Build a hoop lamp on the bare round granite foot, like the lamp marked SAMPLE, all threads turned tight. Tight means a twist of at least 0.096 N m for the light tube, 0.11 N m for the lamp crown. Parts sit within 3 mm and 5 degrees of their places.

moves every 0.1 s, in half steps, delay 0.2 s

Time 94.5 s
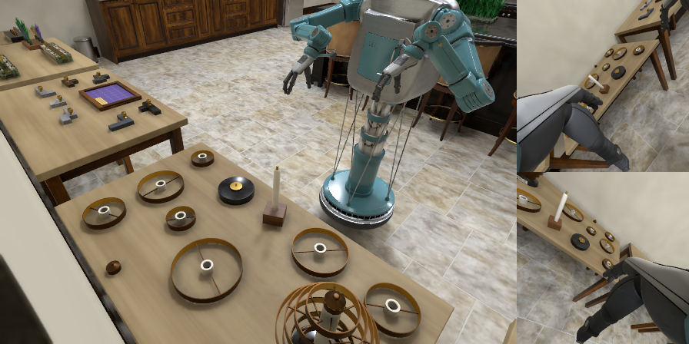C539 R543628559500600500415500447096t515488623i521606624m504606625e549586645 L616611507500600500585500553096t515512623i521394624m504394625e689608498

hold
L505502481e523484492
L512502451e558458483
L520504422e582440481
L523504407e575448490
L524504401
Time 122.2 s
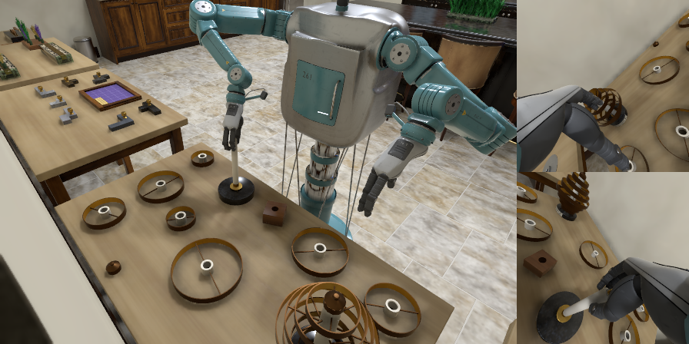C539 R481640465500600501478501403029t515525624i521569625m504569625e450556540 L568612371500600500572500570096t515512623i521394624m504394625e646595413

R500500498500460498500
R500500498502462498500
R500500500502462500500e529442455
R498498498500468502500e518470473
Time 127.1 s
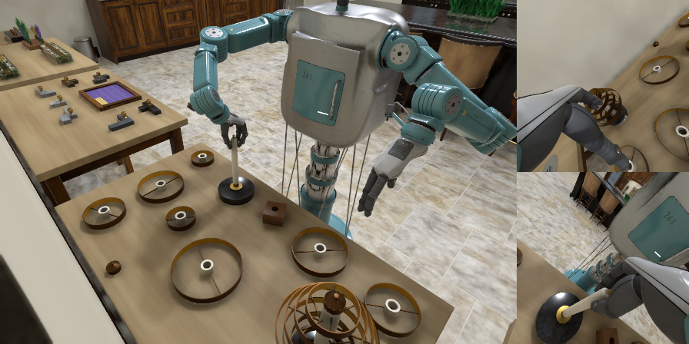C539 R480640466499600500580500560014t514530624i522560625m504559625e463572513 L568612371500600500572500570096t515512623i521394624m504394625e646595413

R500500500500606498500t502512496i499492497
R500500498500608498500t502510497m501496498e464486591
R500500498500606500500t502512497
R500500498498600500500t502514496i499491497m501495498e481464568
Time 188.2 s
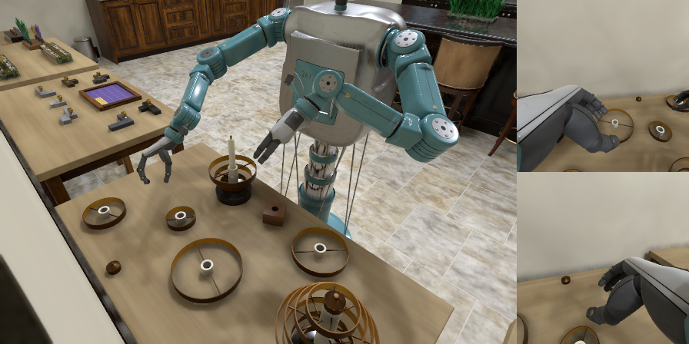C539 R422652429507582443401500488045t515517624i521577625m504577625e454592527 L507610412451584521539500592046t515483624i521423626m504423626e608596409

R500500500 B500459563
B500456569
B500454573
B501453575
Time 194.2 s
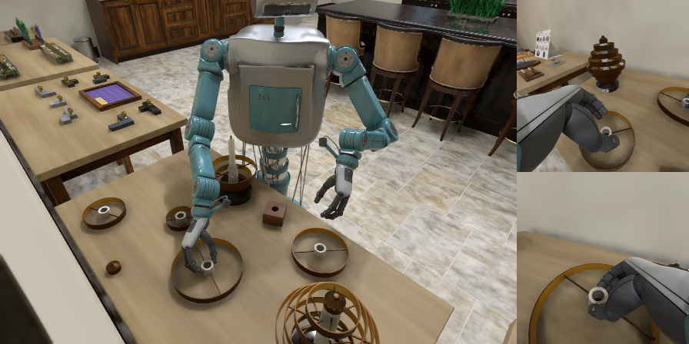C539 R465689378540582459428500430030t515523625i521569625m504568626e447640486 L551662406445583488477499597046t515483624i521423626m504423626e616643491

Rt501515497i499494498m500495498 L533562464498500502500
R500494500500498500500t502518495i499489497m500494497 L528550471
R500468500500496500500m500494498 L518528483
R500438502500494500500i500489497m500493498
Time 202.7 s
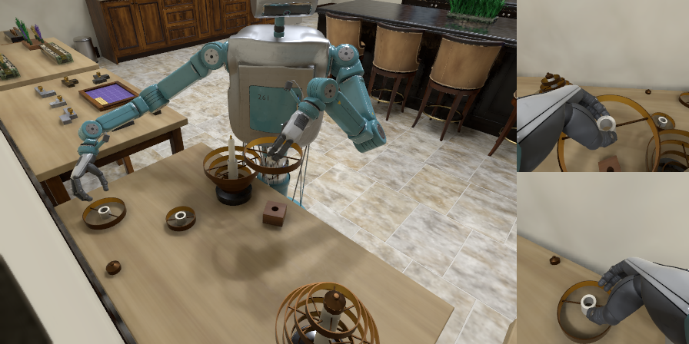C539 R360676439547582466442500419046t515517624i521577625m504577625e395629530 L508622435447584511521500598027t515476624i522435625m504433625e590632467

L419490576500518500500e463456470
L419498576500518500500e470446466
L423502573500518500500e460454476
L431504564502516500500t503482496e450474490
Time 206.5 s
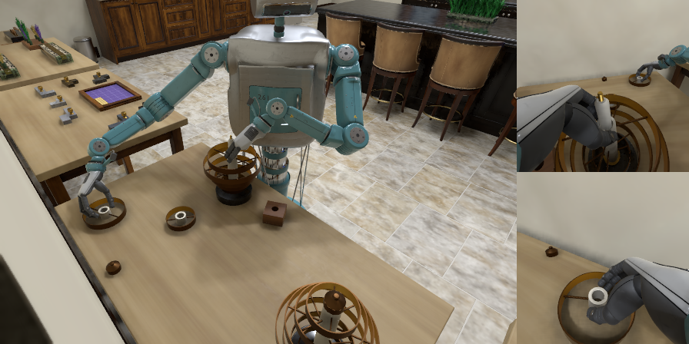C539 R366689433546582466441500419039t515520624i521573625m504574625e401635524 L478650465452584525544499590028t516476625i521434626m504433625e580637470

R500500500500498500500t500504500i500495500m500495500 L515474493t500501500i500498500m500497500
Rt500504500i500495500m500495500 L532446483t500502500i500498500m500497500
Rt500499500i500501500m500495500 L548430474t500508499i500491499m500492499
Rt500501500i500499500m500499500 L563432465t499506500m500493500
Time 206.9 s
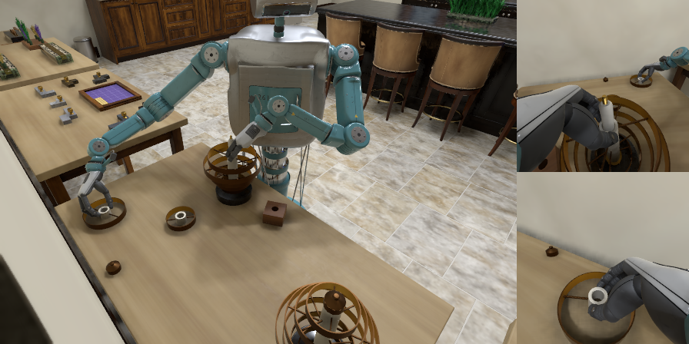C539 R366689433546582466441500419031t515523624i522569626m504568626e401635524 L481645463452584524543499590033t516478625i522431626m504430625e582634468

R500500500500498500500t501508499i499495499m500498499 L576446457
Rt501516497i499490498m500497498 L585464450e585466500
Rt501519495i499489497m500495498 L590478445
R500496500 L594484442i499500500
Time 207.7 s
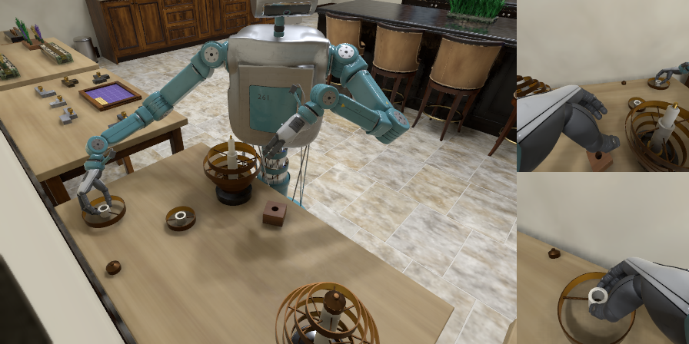C539 R366685433547582467443500418028t515525624i521568625m504567625e400634524 L514631443452584524543499590047t515484625i521422625m504423625e610623469

R574430508500478500500e477478544 L594498442
R582436509500478500500 L594496442498500500500
R587440510500476498500 L592496443
R589442510500476498500 L592498443
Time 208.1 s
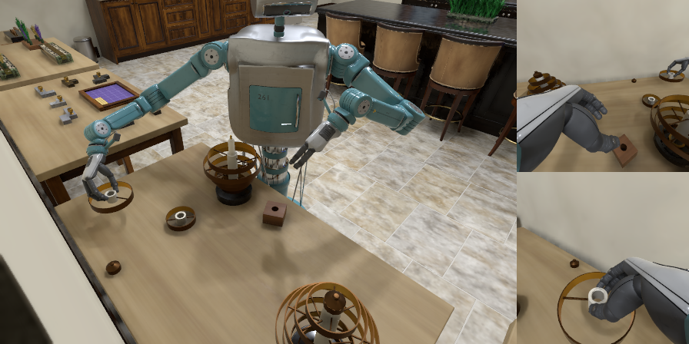C539 R381668435551582475456500410028t515524624i521568625m504567625e394628536 L536630429452584524544499590047t515484625i521422625m504423625e626618478

R591446510500476498500 L592498443
R591448510500476498500 L594496442
R591448510500476498500 L594496442
R591446510500478500500 L592498443
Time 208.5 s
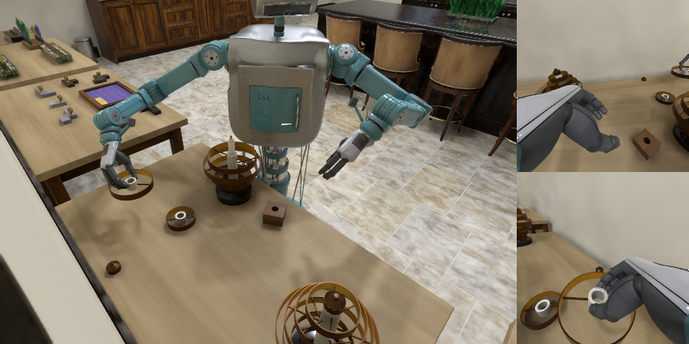C539 R401656437555582484472500404028t515524624i521568625m504567625e392625539 L556629417451584524543500590047t515484625i521422625m504423625e632614481

R591448510500478500500 L590498443
R593448509500476498500 L588498445
R591448510500476498500 L577496453
R591448510500476498500 L563498461
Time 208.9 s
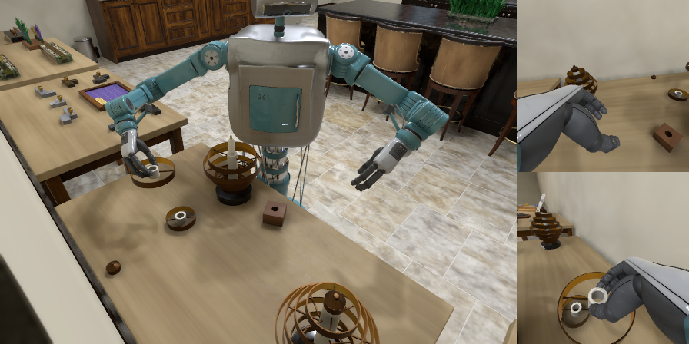C539 R418646439556582492486500401028t515524624i521568625m504567625e391623538 L573628406451584524544500590047t515484625i521422625m504423625e631612480

R591448510500476498500 L537500478
R591448510500478500500 L513500492
R593448509500478500500
R593448511500476498500
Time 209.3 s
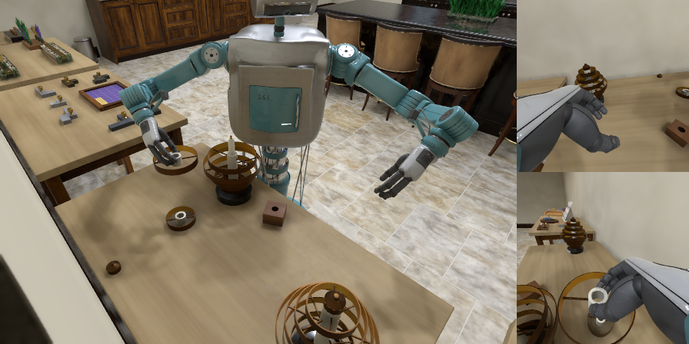C539 R437635441557582502504500400028t515524624i521568625m504567625e391622532 L584628399451584524544500590047t515484625i521422625m504423625e629610477

R593448509500476498500
R591448510500478500500
R591448510500478500500
R587450510500478498500
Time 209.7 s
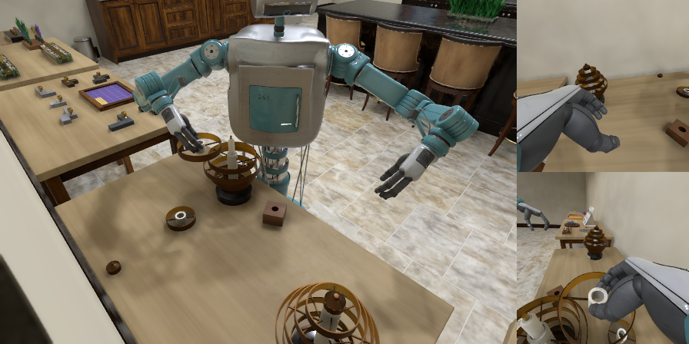C539 R459623444555582512522500403028t515524624i521568625m504567625e396622515 L584628399452584524544500590047t515484625i521422625m504423625e629610476

R576456508502480498500
R562464506500484500500
R537480504
R512492502500498498500
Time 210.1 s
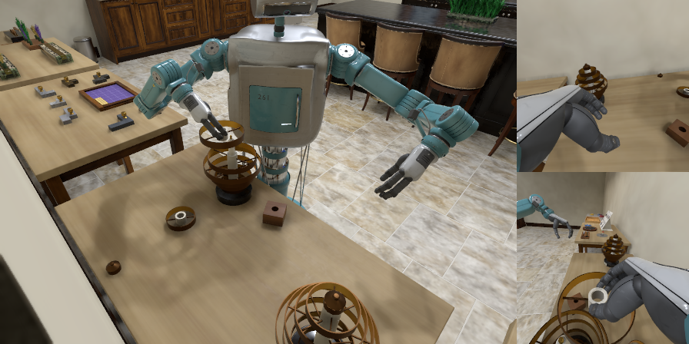C539 R476614446553582521536500407028t515524624i521568625m504567625e403620501 L584628399452584524543500590047t515484625i521422625m504423625e629610476

hold
hold
hold
hold
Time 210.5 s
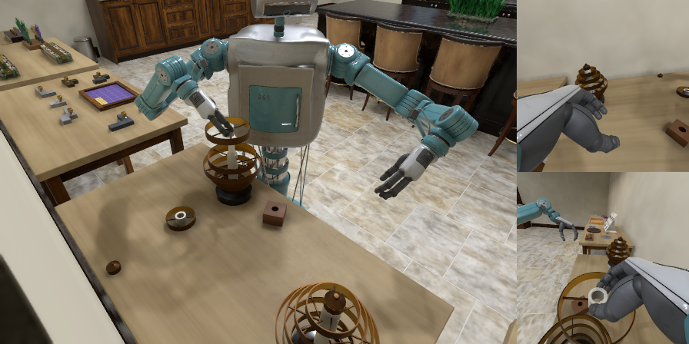C539 R477613446553582521537500407028t515524624i521568625m504567625e404620500 L584628399452584524543500590047t515484625i521422625m504423625e629610476

R500500500
B500501496
B500503489
B499505481
Rt503518496 B499507474
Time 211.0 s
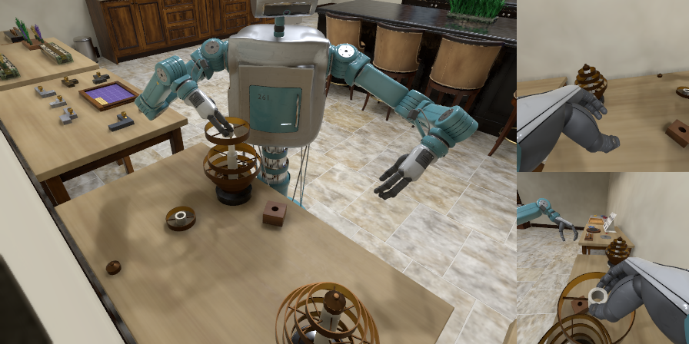C539 R476613447554582520536500407028t515524624i521568625m504567625e403620501 L582628398452584524545500589047t515484625i521422625m504423625e628610475

B499508467
B499510461
B498511454
B498513448
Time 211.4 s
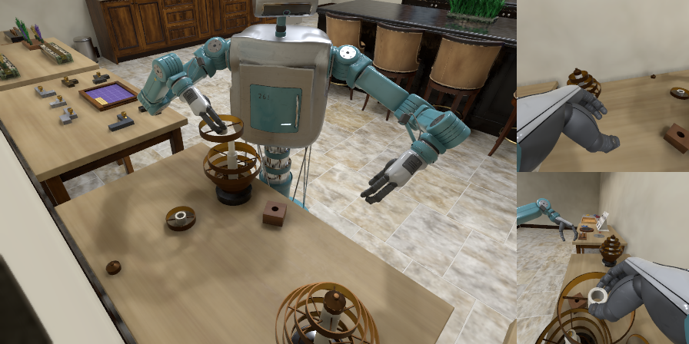C539 R471613451555582516528500404028t515524624i521568625m504567625e403620509 L572628394454584528552500585047t515484625i521422625m504423625e625610468

B499514442
B499516437
B498517432
B498517429
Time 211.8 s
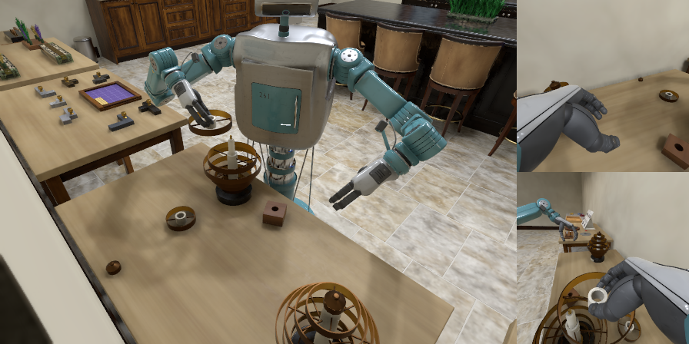C539 R459613462557582504508499400028t515524624i521568625m504567625e404620535 L547628386461584537568500574047t515484625i521422625m504423625e613610447

B498518426
B498519423
B498520421
B498520420
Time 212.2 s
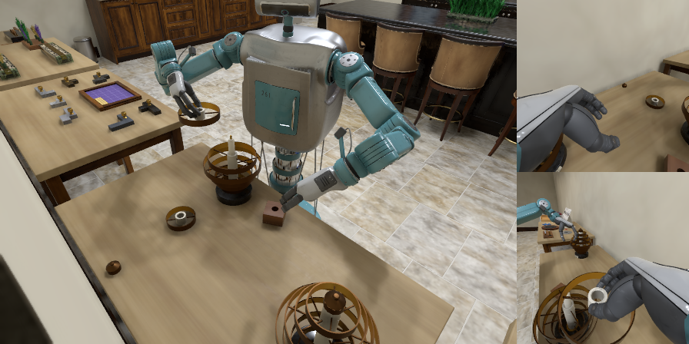C539 R449613476557582493488499401028t515524624i521568625m504567625e409620554 L521628384469584544581500559047t515484625i521422625m504423625e600610433

B498520419
B499520419
B499520420
B498519422
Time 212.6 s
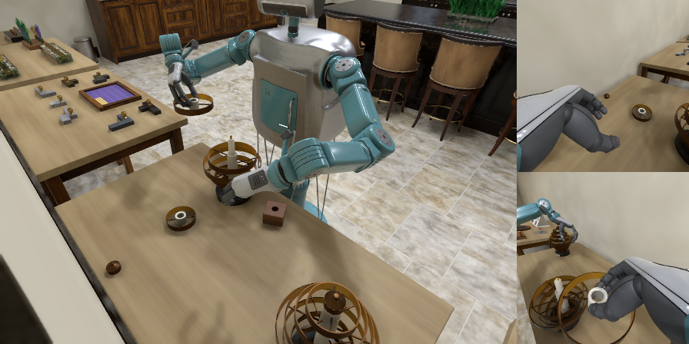C539 R441613498553582477461499408028t515524624i521568625m504567625e426620588 L484628390482584551594500533047t515484625i521422625m504423625e570610413

B498518425
B498518428
B498517431
B498516435
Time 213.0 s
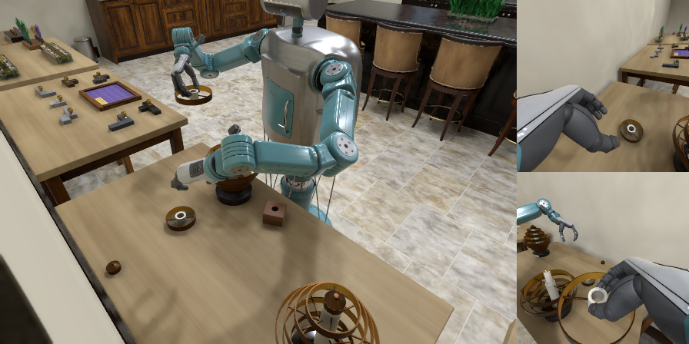C539 R439613515547582467443499418028t515524624i521568625m504567625e440620604 L458628401493584553599500513047t515484625i521422625m504423625e550610406

B499515440
B499514445
B499512451
B498510458
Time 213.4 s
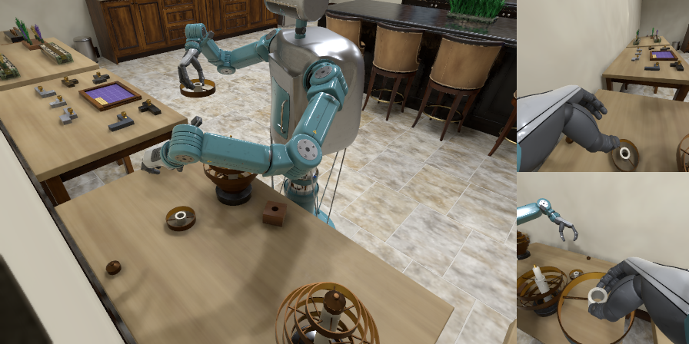C539 R440613533538582457426499433028t515524624i521568625m504567625e464620621 L434628417505584553600500491047t515484625i521422625m504423625e522610402

B499508465
B499507471
B499506478
B499504486
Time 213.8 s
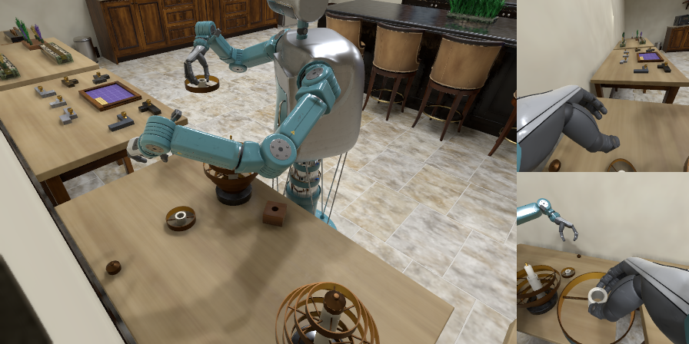C539 R443613543533582453419499441028t515524624i521568625m504567625e477620627 L423628428511584552598500480047t515484625i521422625m504423625e509610403

B500501494
hold
hold
hold
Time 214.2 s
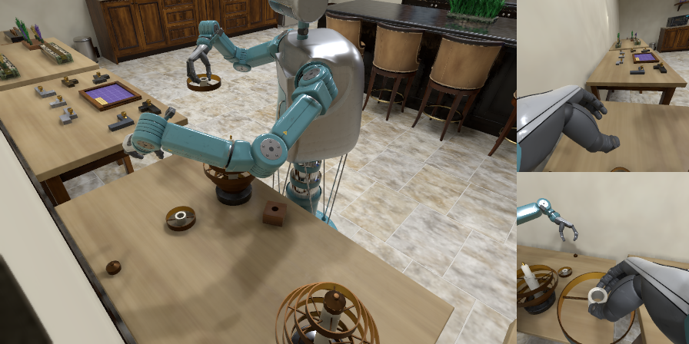C539 R444613545532582452417499444028t515524624i521568625m504567625e480620628 L421628431512584552597500477047t515484625i521422625m504423625e506610403

hold
R500504500 L500506500
R498516500e498514502 L498518500e494526503
R498532500t501518495m500494498e495528505 L498532500e490546504
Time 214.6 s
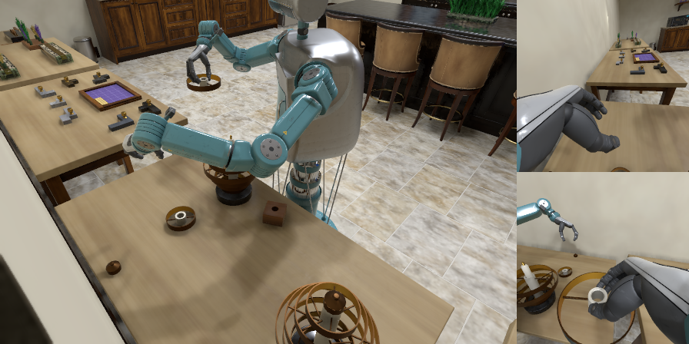C539 R444613545532582452417500444028t515524624i521568625m504567625e479620628 L421628431512584552597500477047t515484625i521422625m504423625e506610404

R498544500500500498500e493540507 L498544500500500498500e492558501
R498550500e495544507 L498552500e494562501
R500552500e495546507 L500554500e496562501
R500548500e493544505 L500548500e496556499
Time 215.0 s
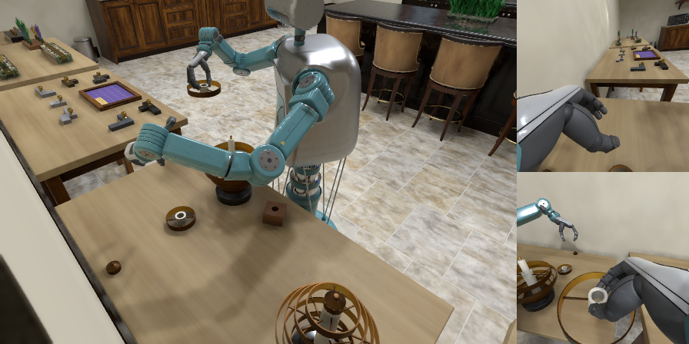C539 R443622545533582452417500444028t515524624i521568625m504567625e479628630 L421637430513584552597499478047t515484625i521422625m504423625e505621404

R498542500e491542506 L500542500e495552495
R498540500e489540506 L500542500e495550495
R500542500e489540506 L500542500e495550495
R500542500e488542504 L500540500e495550495
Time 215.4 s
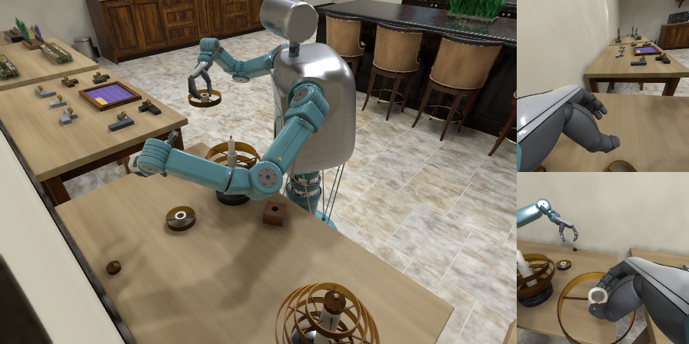C539 R443631545533582452417500444028t515524624i521568625m504567625e478636631 L421646431513584552597499477047t515484625i521422625m504423625e504630404

R500542500e488542504 L500542500e495552495
R500544500e491542506 L500544500e497552494
R502542500e491540506 L500542500e497550494
R502536500e489538506 L502538500e497548494
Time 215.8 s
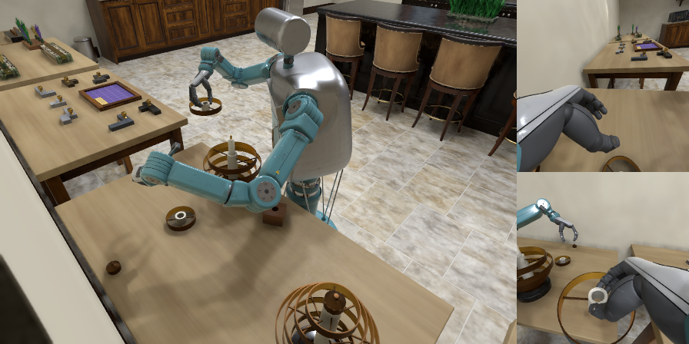C539 R443640545533582452417500444028t515524624i521568625m504567625e476645632 L421656431513584552597499478047t515484625i521422625m504423625e504642402

R502536500e489536506 L502538500e497548494
R500534500e487534508 L502532500e495546495
R502524502e483528507 L500522502e493542493
Re488512504 L502508502500500502500e495524497
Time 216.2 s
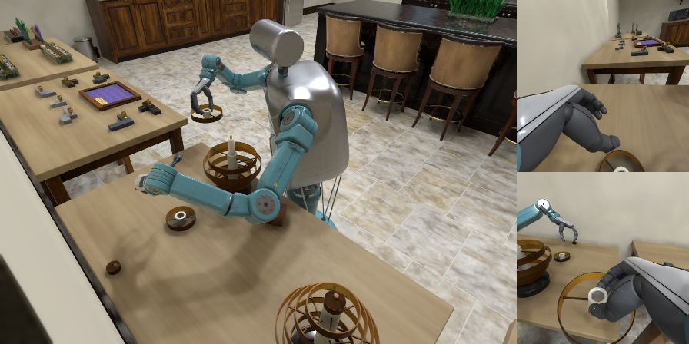C539 R443649545533582452417500444028t515524624i521568625m504567625e473655634 L421665430513584552597499478047t515484625i521422625m504423625e503655401

R502500500 L502500500
R502498500500500502500
hold
hold
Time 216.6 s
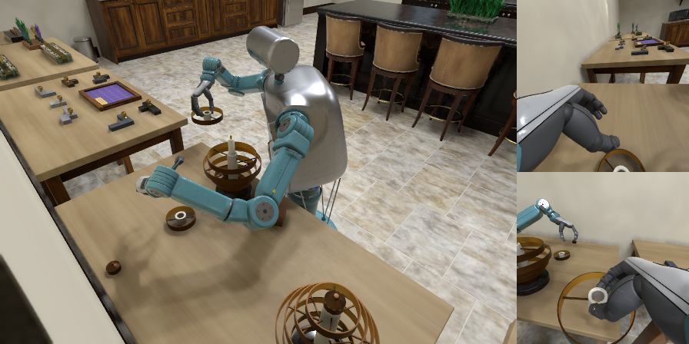C539 R444650545532582452417499444028t515524624i521568625m504567625e472656635 L421665431512585552597500478047t515484625i521422625m504423625e503658400

hold
R510484476500492500500 L505506495500514500500t500496499i500503500m500503500
R522468448500482500500 L510514488498528500500t500494499i500502500m500502500
R529458426500476500500 L511518482498534500500t500497500m500502500
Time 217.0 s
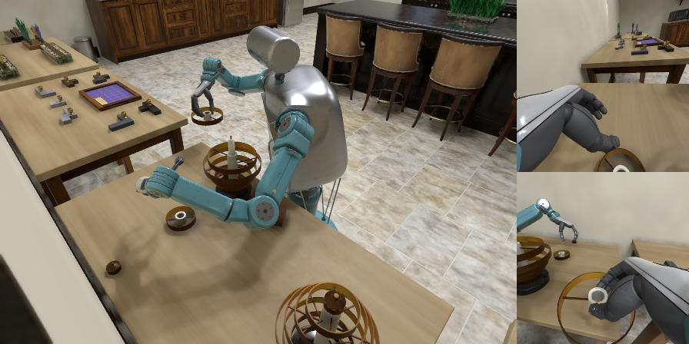C539 R444649543533582453419499442028t515524624i521568625m504567625e470656633 L422666430514585552597500474046t515484625i521423625m504423625e502658401

R531452418500472500500 L512518484498534500500t500497500i500502500m500501500
R535448415500470500500 L512518486498534500500t500492499i500506500m500503500
R535448413500470498500 L512518486498534500500t500501500i500501500m500501500
R535450413500472498500 L514518486498534500500
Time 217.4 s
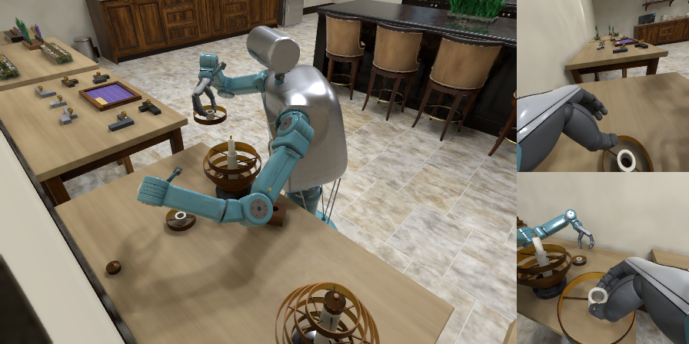C539 R450641529541582460430500429028t515524624i521568625m504567625e458653621 L424669427524585546589500454039t515479624i521425625m504425625e498657402

R537450413500472500500 L512516486498534502500m500499500
R536452411498470500500 L512518486498534502500
R536456409498470500500 L512516486498532500500
R538460409500472500500e484440415 L507510491498520500500e486486502
